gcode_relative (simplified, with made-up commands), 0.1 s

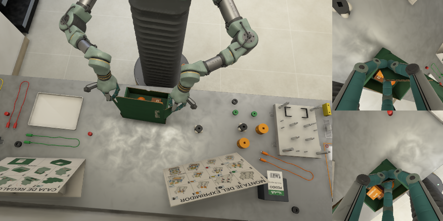R 630 -155 201, 29 3 -96, -94 -19 -29, 0, tips 0 -5 145, 8 3 145, -8 6 145. L 628 157 173, 40 -19 -90, 88 -19 43, 1, tips 0 6 146, 8 -4 144, -8 -5 146. Base. Camera 950 150 1149, -30 -3 -95, -16 99 2

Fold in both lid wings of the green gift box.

T1 G91 G1 X-2.4 Y3.6 Z0.2 A2.0 B0.0 C-3.6 S0.0
T2 G91 G1 X-3.2 Y-3.3 Z-0.7 A-2.6 B-0.7 C3.3 S0.0
T2 M100 (index) 2.4 -0.2 0.5
T2 M100 (middle) -1.2 0.3 -0.1
